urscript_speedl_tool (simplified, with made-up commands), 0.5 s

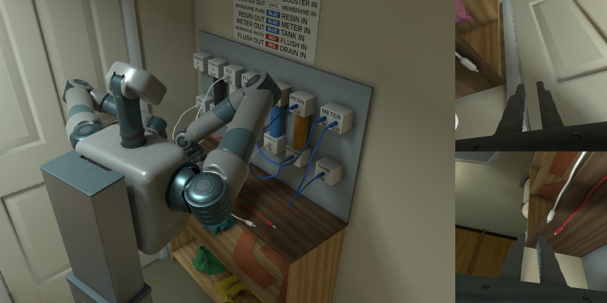R -27 898 1151, 52 79 -32, 60 -7 79, 21. L -397 935 1568, -36 75 56, -88 -7 -48, 21. Base. Camera 1042, -1 52 85, 100 2 0

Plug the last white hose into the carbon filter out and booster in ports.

right: speedl(in_tool([0.013, 0.034, 0.133, 0.26, -0.06, 0.21]), a=5)
right: rq_move(213)
left: speedl(in_tool([0.049, -0.106, 0.031, -0.09, 0.05, -0.22]), a=5)
left: rq_move(212)
set_base([0.000, 0.000, 0.000])
